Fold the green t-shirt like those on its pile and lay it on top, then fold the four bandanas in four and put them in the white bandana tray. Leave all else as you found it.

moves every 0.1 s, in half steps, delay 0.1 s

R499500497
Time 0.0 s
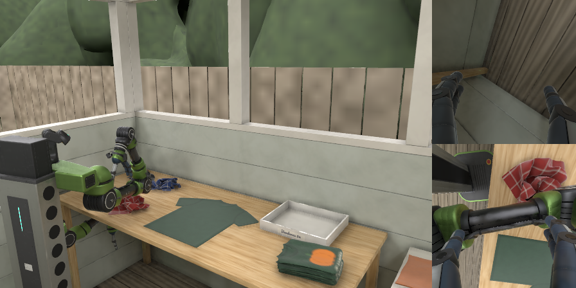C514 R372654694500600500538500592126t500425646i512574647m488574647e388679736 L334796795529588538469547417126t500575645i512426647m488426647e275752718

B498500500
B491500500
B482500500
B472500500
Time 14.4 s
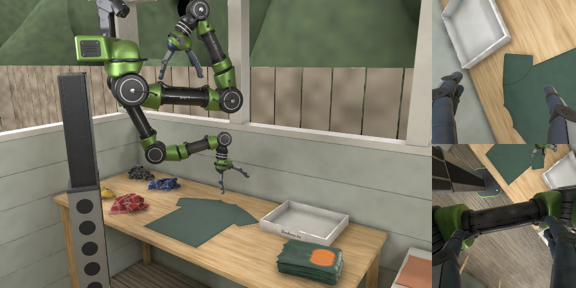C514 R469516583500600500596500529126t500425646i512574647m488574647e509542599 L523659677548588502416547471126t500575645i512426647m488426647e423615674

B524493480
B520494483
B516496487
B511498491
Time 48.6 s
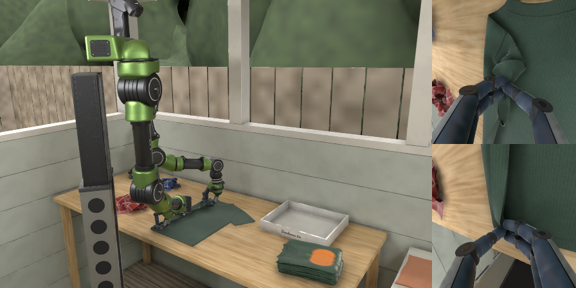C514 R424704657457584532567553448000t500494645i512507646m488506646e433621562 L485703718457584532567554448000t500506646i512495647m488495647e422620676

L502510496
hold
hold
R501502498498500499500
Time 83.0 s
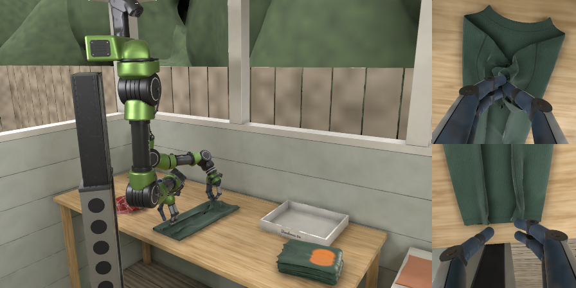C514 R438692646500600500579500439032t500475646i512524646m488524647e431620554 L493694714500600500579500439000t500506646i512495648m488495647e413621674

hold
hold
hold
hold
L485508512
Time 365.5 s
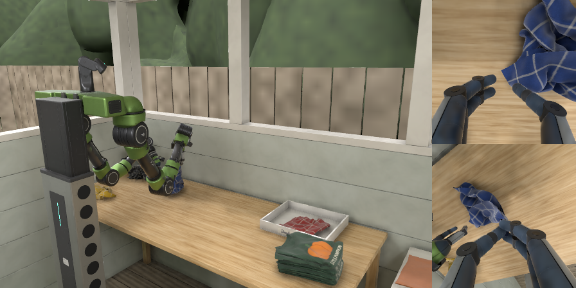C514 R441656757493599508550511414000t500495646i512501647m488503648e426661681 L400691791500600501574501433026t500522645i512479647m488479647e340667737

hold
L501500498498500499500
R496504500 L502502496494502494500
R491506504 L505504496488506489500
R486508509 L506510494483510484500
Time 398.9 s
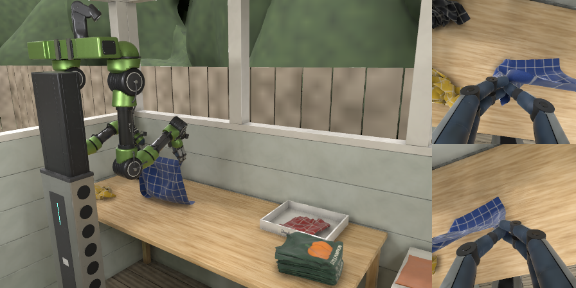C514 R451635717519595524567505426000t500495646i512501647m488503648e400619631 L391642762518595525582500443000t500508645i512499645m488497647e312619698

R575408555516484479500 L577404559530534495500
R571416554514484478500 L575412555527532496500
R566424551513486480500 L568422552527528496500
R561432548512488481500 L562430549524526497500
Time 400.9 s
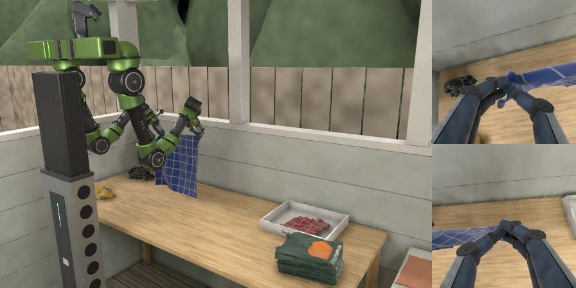C514 R475608736534583544579500439000t500495646i512501647m488503648e422616653 L415613781534583544557519420000t500507645i512499645m488497647e336615722

hold
hold
hold
hold
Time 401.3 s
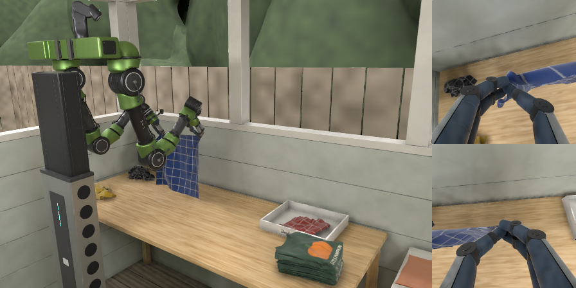C514 R475608736534583544579500439000t500495646i512501647m488503648e422616653 L415613781534583544557519420000t500507645i512499645m488497647e336615722

hold
hold
hold
hold
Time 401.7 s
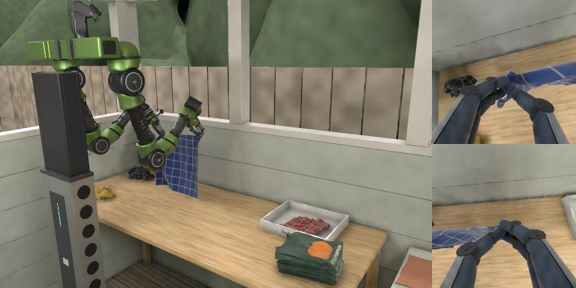C514 R475608736534583544579500439000t500495646i512501647m488503648e422616653 L415613781534583544557519420000t500507645i512499645m488497647e336615722

hold
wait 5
R500500496 L496502500
L495504502
R504500493 L492504502
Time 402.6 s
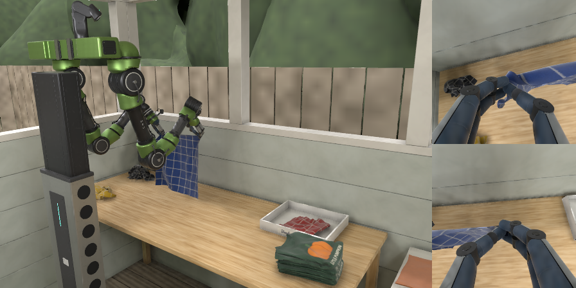C514 R475608736534583544579500439000t500495646i512501647m488503648e422616653 L415613781534583544557519420000t500507645i512499645m488497647e336615722

R504500493 L492506502
R506500492 L491506504
L492504502
R503500495
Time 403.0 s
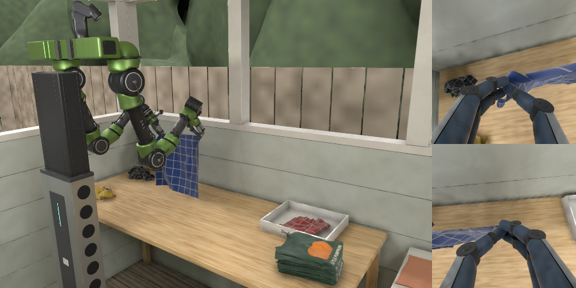C514 R476608735534583544579500439000t500495646i512501647m488503648e422616653 L414614782534583544557519420000t500507645i512499645m488497647e335615722

L496502500
hold
hold
R499500497
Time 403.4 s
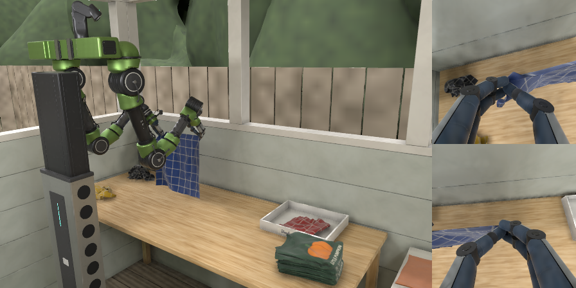C514 R476608735534583544579500439000t500495646i512501647m488503648e422616653 L414614783534583544557519420000t500507645i512499645m488497647e335615722

hold
L496500498
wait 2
R484502483 L485500481
R469504468 L476502465
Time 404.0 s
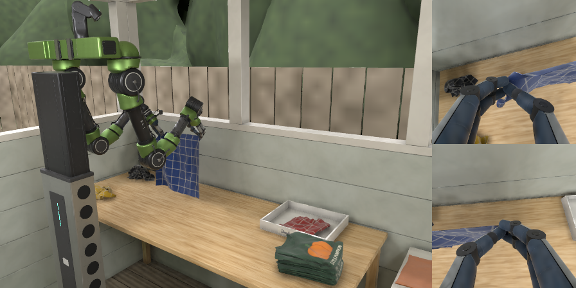C514 R476608734534583544579500439000t500495646i512501647m488503648e422616653 L414614782534583544557519420000t500507645i512499645m488497647e335615722

R456506454 L466504448
R451510447 L461508441
R452520441 L458518439
R458532442 L459532440
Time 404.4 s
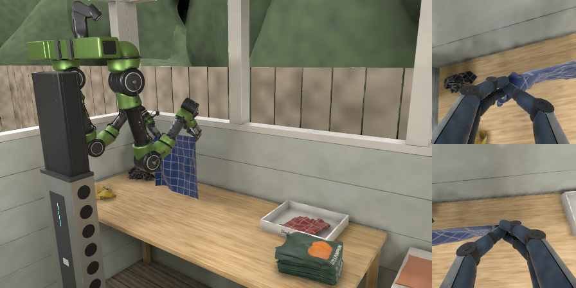C514 R470609728534583544579500439000t500495646i512501647m488503648e417617648 L409615775534583545557519420000t500507645i512499645m488497647e331617717

R478552457 L478554457
R502568479 L502570479
R532574508 L532576508
R553574533 L553574533
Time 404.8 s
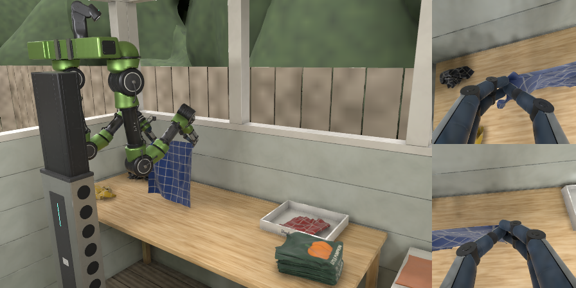C514 R468618722534583544579500439000t500495646i512501647m488503648e409619640 L407624769534583544558519420000t500507645i512499645m488497647e323619709

R567572549 L566570551
R573570559 L571570558
R572570561 L572570561
R569570562 L567572561
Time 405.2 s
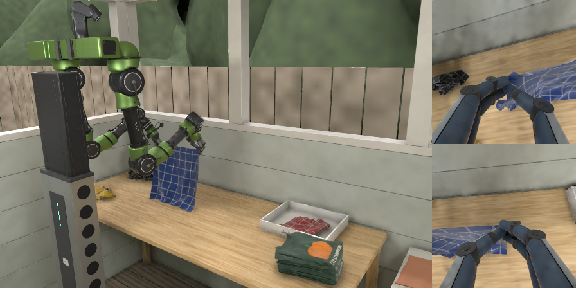C514 R478628730534583544579500439000t500495646i512501647m488503648e412618643 L416634777534583544557519420000t500507645i512499645m488497647e327618712

R563572561 L563572561
R559574559 L559574560
R551574557 L553574558
R546574554 L546574554
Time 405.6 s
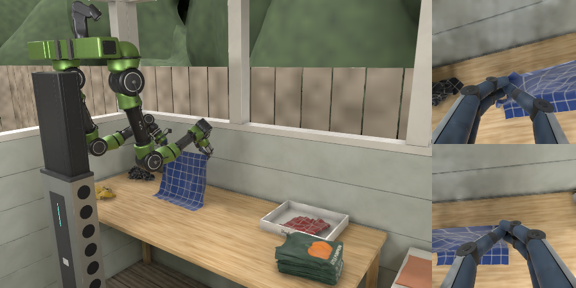C514 R489640740534583544579500439000t500495646i512501647m488503648e421616651 L428647787534583544557519420000t500507645i512499645m488497647e335616720

R538572547 L538572547
R533570540 L532570542
R526568532 L525568534
R522566527 L522566527
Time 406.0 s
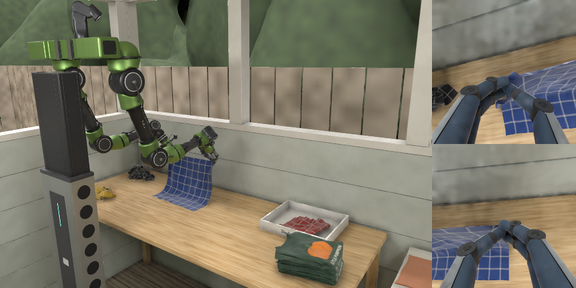C514 R494650747534583544579500439000t500495646i512501647m488503648e425615654 L433657794534583544557519420000t500507645i512499645m488497647e340614725

R516566522 L516566522
R512562515 L511562517
R509544509 L506546510
R504526505
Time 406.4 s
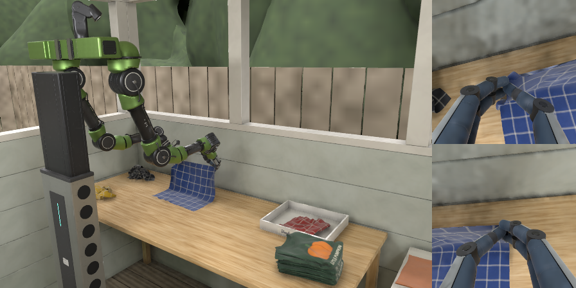C514 R497660750534583544579500439000t500495646i512501647m488503648e428613657 L436667798534583544557519420000t500507645i512499645m488497647e343612728

hold
hold
hold
hold
hold
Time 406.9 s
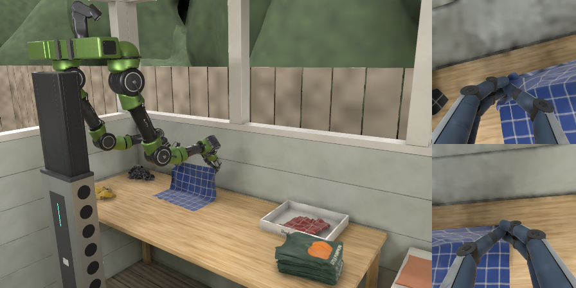C514 R498662751534583544579500439000t500495646i512501647m488503648e428613658 L436669798534583544557519420000t500507645i512499645m488497647e344612729

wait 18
R484502483 L488504489
R469506468 L475508478
R456512452 L465514468
R449516446 L457520461
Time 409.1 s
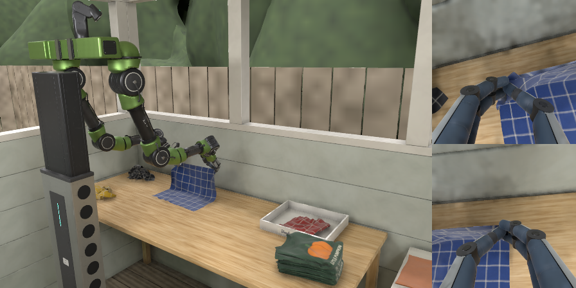C514 R494663748534583544579500439000t500495646i512501647m488503648e425615655 L434670796534583544557519420000t500507645i512499645m488497647e341613726

R445524441 L454526460
R442532438 L451534456
R437544435 L449542455
R436556432 L448548452
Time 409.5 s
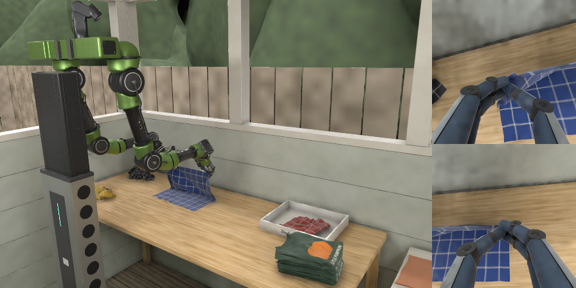C514 R487666740534583544579500439000t500495646i512501647m488503648e418617649 L428673790534583544557519420000t500507645i512499645m488497647e336615722

R435566431 L449554450
R435574431 L449560450
R439580436 L453566452
R443584441 L455570456
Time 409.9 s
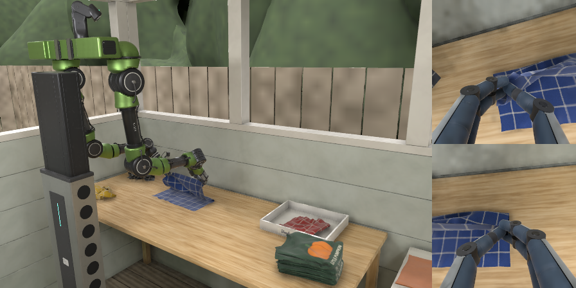C514 R477676729534583544579500439000t500495646i512501647m488503648e408619640 L420682783534583544557519420000t500507645i512499645m488497647e329618715

R449584446 L460568461
R456582452 L466566466
R461578459 L470562471
R467576464 L475560475
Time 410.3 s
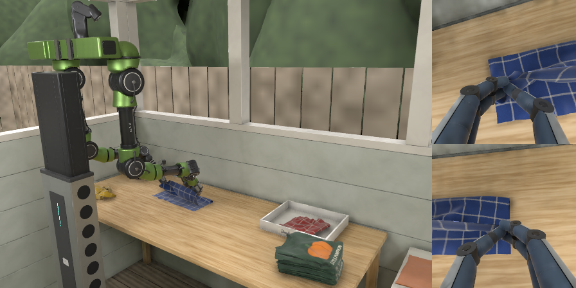C514 R470689721534583544579500439000t500495646i512501647m488503648e401619634 L414692777534583544557519420000t500507645i512499645m488497647e324619710

R473570470 L478556477
R477564474 L481550481
R484546483 L487536486
hold
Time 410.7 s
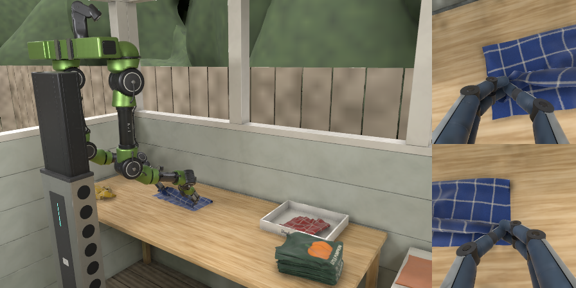C514 R466700717534583544579500439000t500495646i512501647m488503648e399619632 L411700774534583544557519420000t500507645i512499645m488497647e323619709

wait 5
L500500500
hold
L502500501
hold
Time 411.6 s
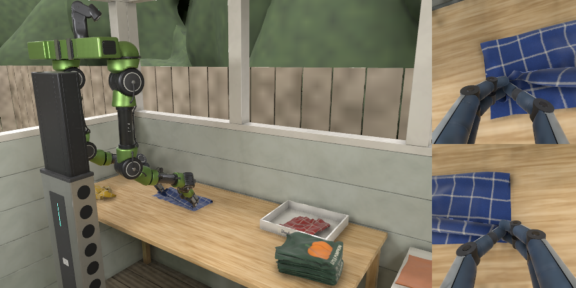C514 R465702716534583544579500439000t500495646i512501647m488503648e399619632 L411702773534583544557519420000t500507645i512499645m488497647e322619709

hold
hold
R511478513497492496500 L507482508503508504500
R523454526496484491500 L516462517508516506500
R536432539493476487500 L524442527511524508500
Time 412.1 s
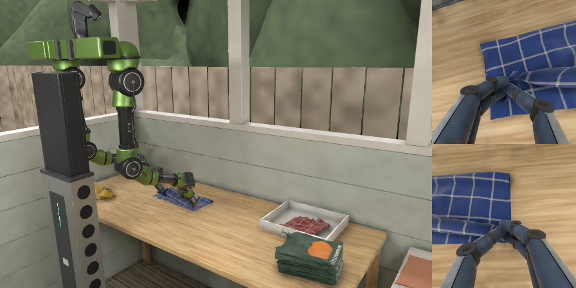C514 R466701717534583544580499440000t500495646i512501647m488503648e400619633 L411701774534583544556520419000t500507645i512499645m488497647e323619710

R541422547492472485500 L529434531512528511500
R547416552491468482500 L533430536514532512500
R550416556490466481500 L536430539516534513500
R555418559489462478500 L539432541518538514500
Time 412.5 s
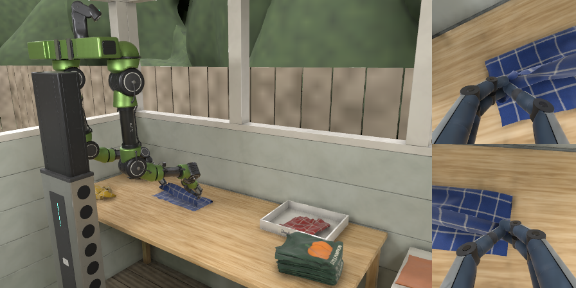C514 R472689724534582546588490453000t500495646i512501647m488503648e406619637 L416691779537582545542528414000t500507645i512499645m488497647e327618713

R556422561487460477500 L542438545519542515500
R558428562486456475500 L544442546518544517500
R557432564486454475500 L544446546520546517500
R558438562486454475500 L542450545520546517500
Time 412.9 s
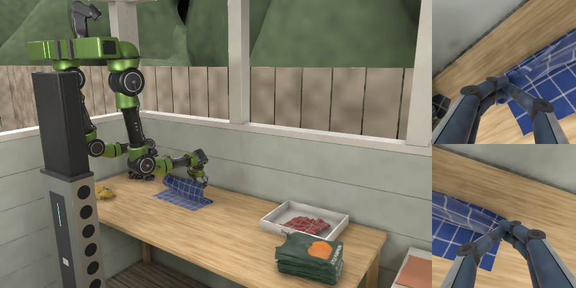C514 R481677734534580548594476474000t500495646i512501647m488503648e416618646 L423681785540580544520540410000t500507645i512499645m488497647e335616720

R555444559488456476500 L540454544520546517500
R551450554487458477500 L538462543519542515500
R546458549489460478500 L536468539518540514500
R542466545488464480500 L531476535516536513500
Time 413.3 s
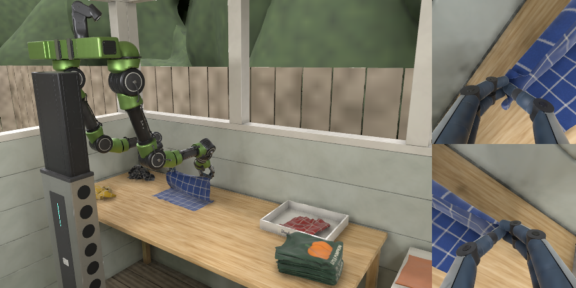C514 R488669742533579551593464495000t500495646i512501647m488503648e423615654 L428675792543579543497549413000t500507645i512499645m488497647e341613726

R536476539490466481500 L529480531516534513500
R531482535491470484500 L526486527514530512500
R527488530492472485500 L522492523512528511500
R518492521 L514496516510520507500
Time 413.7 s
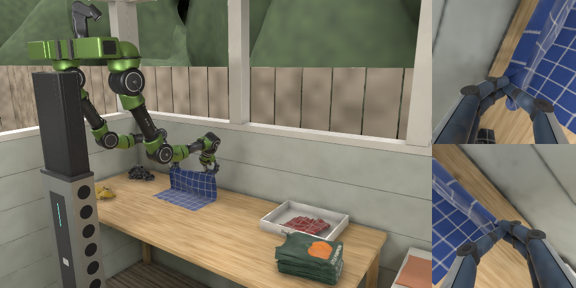C514 R495664750531579553587454517000t500495646i512501647m488503648e432610664 L434671798546579541476555420000t500507645i512499645m488497647e349609732

hold
R503500504499496497500
hold
hold
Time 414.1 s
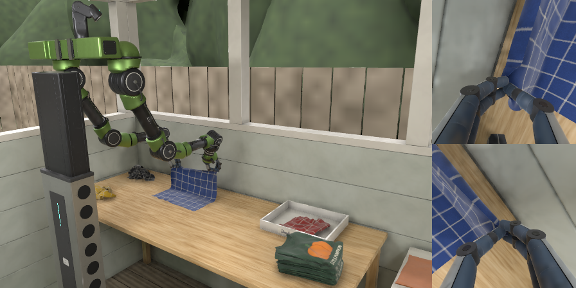C514 R497664752530579553584452523000t500495646i512501647m488503648e434609665 L435671799547579540469557424000t500507645i512499645m488497647e350608733

hold
hold
hold
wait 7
R487506486499494497500 L493506492502504501500
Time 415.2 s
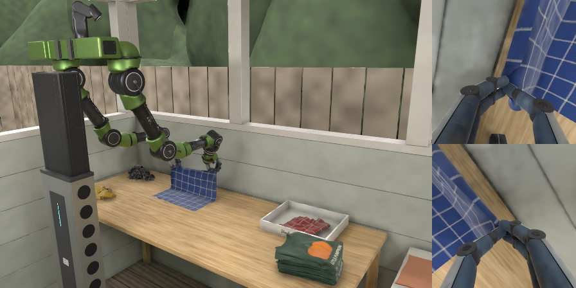C514 R497664752531579554584451523000t500495646i512501647m488503648e434609665 L435671799547579540469557424000t500507645i512499645m488497647e350608733

R477514474497490494500 L487514486504508502500
R466524462495484493500 L479522480504514505500
R462530457496482491500 L476526476506516506500
R458534455496480491500 L472532472506518506500
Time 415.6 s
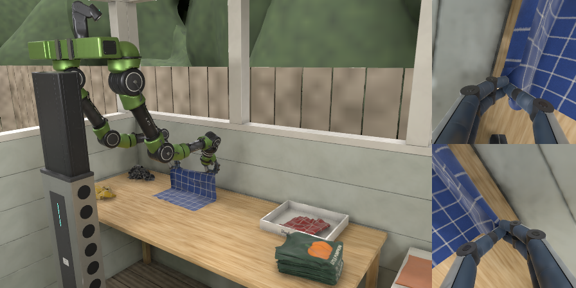C514 R493666747530579554581449530000t500495646i512501647m488503648e430612662 L433673797548579539464558427000t500507645i512499645m488497647e348609731

R456540452496480491500 L471536469508518506500
R455548449494478490500 L466540466508520506500
R451554447495478488500 L463546462508522506500
R450562444495476488500 L458550460511524506500
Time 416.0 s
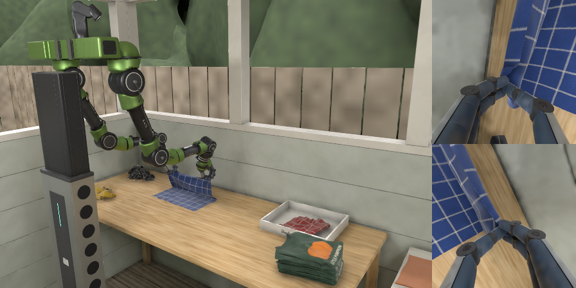C514 R487673740527579555574446540000t500495646i512501647m488503648e423615655 L429679792549579537454560434000t500507645i512499645m488497647e344612727

R449566443495476488500 L457556457511526506500
R447572442493474487500 L455558456511528506500
R449572443493474487500 L455558456510528507500
R449572443495474488500 L454558455508526506500
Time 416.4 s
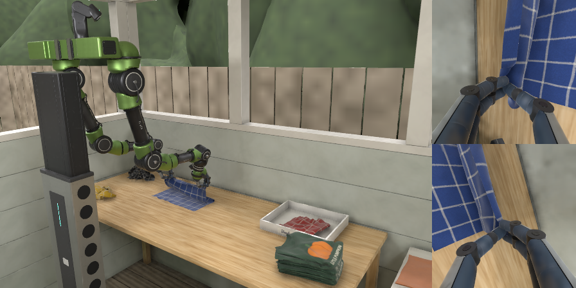C514 R480682733525579556566443550000t500495646i512501647m488503648e418617650 L423687786551578535445561443000t500507645i512499645m488497647e340614723

R450568444495476488500 L455556456508524506500
R453562448496480491500 L457550457509522505500
R454558451496482491500 L461546459507520504500
R459552453497486494500 L462542462507518504500
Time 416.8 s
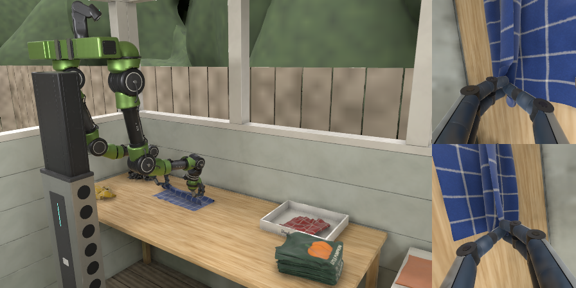C514 R472693724523579557556441559000t500495646i512501647m488503648e411618644 L417695780553579531436562453000t500507645i512499645m488497647e335616719

R462548457497488494500 L467538464505516503500
R466544462498488495500 L468534467505514503500
R469540465498490495500 L472530472504512502500
R477528474 L479520480
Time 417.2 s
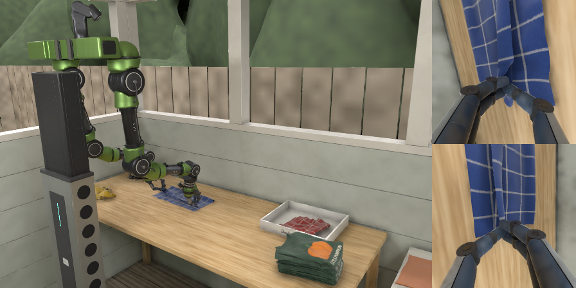C514 R467700718521579558549440563000t500495646i512501647m488503648e407619639 L411701774554579529432562461000t500506645i512499645m488497647e330617714

R486516484499496497500 L489512487502504501500
hold
hold
R498502499
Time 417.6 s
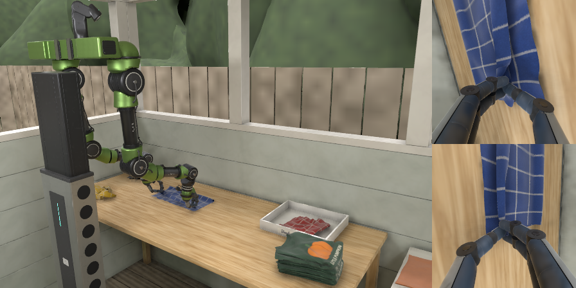C514 R464703716521579558547440565000t500495646i512501647m488503648e404619637 L410703772555579528430562463000t500506645i512499645m488497647e328618713

hold
L498500499
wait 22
R496500495501496498500 L496500495501504498500
R493502492502492496500 L490502493501506498500
R489502487503488495500 L484502487502510496500
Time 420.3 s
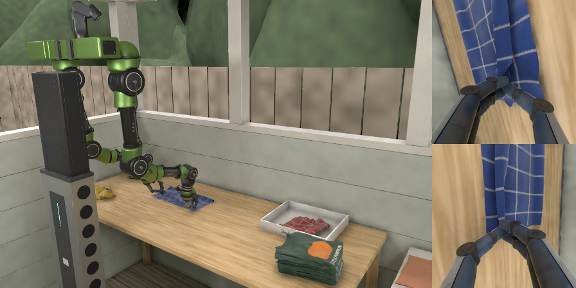C514 R464703715521579558546440565000t500495646i512501647m488503648e404619636 L409703772555579528430562464000t500506645i512499645m488497647e328618713

R484504483503484495500 L482502483503512495500
R483504480506482494500 L481504481503514495500
R483506480506482494500 L479504480504514493500
R483508480507484495500 L481506481504512493500
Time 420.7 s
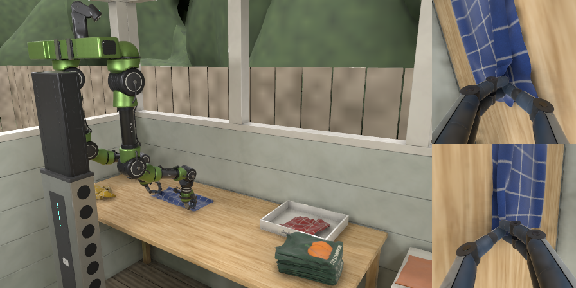C514 R462703713518577561539437567000t500495646i512501647m488503648e402619634 L407703770559577525429564469000t500506645i512499645m488497647e325619710

R484508483506486497500 L482508483502508492500
R489506487 L490506490501506494500
hold
L497504496
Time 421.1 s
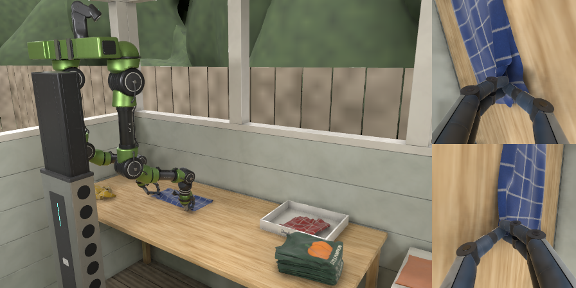C514 R460704711515575565533434568000t500495646i512501647m488503648e400619632 L405704768563574523431567473000t500506645i512499645m488497647e321619707

hold
L498502499
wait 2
R499500502t500508496i500495497m500492496 L500500500t500495497i500502499m500507496
R501500503t500500498i500503499m500501498 L502498501t500502499i500495500m500499498
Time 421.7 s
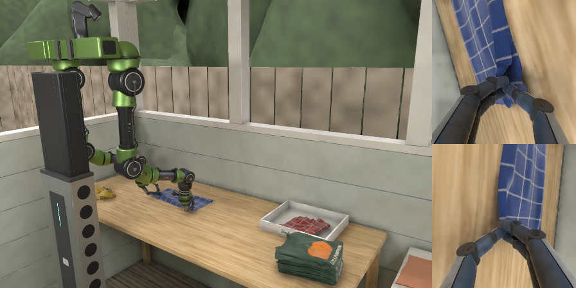C514 R460704711515574565533434568000t500495646i512501647m488503648e399619631 L405704767563574523431567474000t500506645i512499645m488497647e321619707

R503498504t500490499i500511499m500511499 L504498502t500509500i500487501m500489499
R503498504t500487500i500515500m500514499 L504496500t500512501i500486501m500488499
R501496503t500487501m500514500 L504496500t500511501i500488501m500487500
R501496503t500494501m500507500 Lt500505501i500493501m500493501
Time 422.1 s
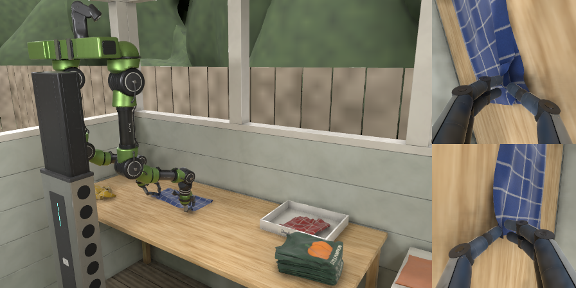C514 R460704711515574565533434568010t500485645i512512646m488513646e400619632 L405703768563574523431567474011t500515645i512488646m488488646e321619707

R501496503 L504496502
R501498503
R501498503i500501500
L501500498
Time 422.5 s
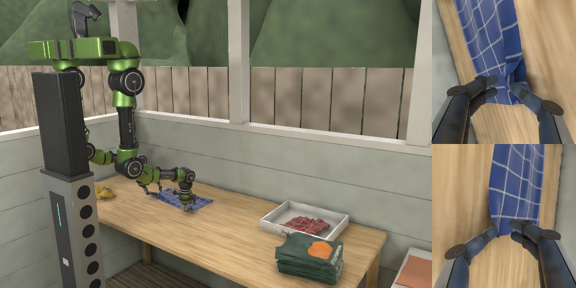C514 R460703712515574565533434568019t500481646i512517647m488518647e400619632 L406703768563574523431567474019t500518645i512483647m488482647e321619708

L501500498
hold
hold
R492500477501502503500t500496500i500504500m500504500 L475498491498498499500t500496500i500504500m500505500
R486496459502506505500t500490500i500511500m500510500 L455496483496494498500t500495500i500505500m500506500
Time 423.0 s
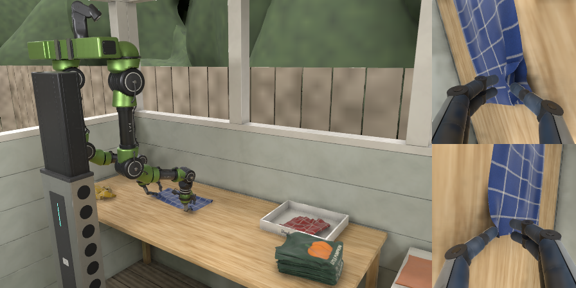C514 R461703712515574565533434568019t500481646i512517647m488518647e400619632 L406703768563574523431567474018t500518645i512483647m488483647e321619708

R483492450502514508500i500510500 L446492483492486498500t500495500i500505500
R488486459502520510500 L456484488489478499500t500497499i500502499m500503499
R493482471499526511500 L471476496485472499500t500494498i500505498m500505498
R498476478497530514500 L482470500485468499500t500499500i500501500m500501500
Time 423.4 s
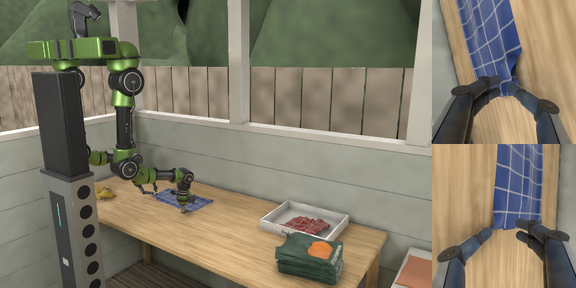C514 R458701705516575565540435565038t500472646i512527647m488527647e396619629 L399701766562575525433566466008t500513645i512488646m488488647e317619703

R499468484499532515500 L487464502482464500500
R499464486498536517500 L488460501482462500500
R498462490498538517500 L488458501480460499500
R497462494497540519500 L491460500479458498500
